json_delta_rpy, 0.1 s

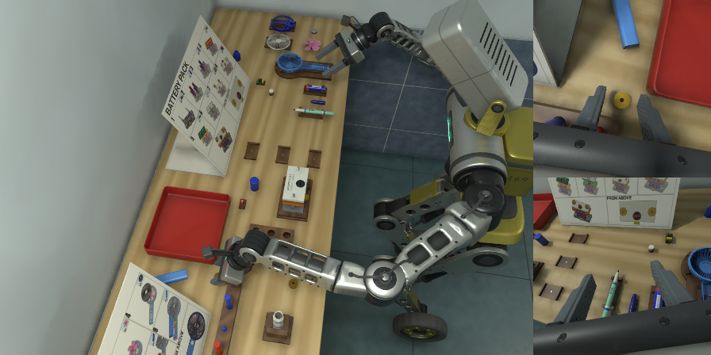R 458 -300 171, 76 31 -57, 38 -93 0, 72. L 652 387 52, 50 1 -87, 2 -100 -1, 42. Base. Camera 428 859 1224, 10 -55 -83, -99 -17 -1

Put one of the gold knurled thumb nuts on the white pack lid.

{"left": {"position": {"x": 0.9, "y": -1.1, "z": -10.0}, "rotation": {"roll": -0.5, "pitch": 0.0, "yaw": -0.1}}}
